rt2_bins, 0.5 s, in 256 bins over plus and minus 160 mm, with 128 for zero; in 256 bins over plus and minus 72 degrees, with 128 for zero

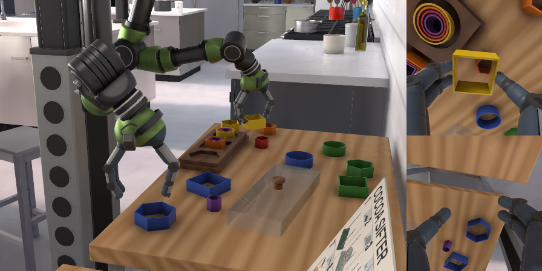R 291 -473 967, 0 1 -100, -96 -26 0, 68, tips 0 -43 145, 12 42 147, -12 42 147. L 346 266 919, 0 1 -100, 83 56 0, 55, tips 0 37 145, 12 -36 146, -12 -36 147. Base. Camera 653 -1268 1336, -28 91 -29, 96 30 0

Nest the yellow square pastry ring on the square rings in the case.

0 128 128 128 128 128 128 116 128 128 128 128 128 128 128 128 128 71 71 121 128 128 82 174 128 128 128 128 128 128 128 128 128 128 128 128
